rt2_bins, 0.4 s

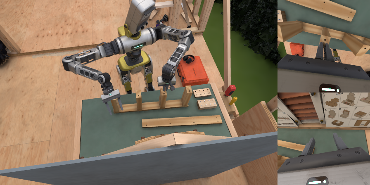R 534 -330 341, 78 0 -62, 0 -100 0, 62. L 490 32 285, 0 0 -100, -32 -95 0, 6. Base. Camera 1036 -355 1317, -49 17 -85, 39 92 -4

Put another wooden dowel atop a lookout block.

0 128 128 128 128 128 128 112 129 124 126 128 128 128 255 128 128 128
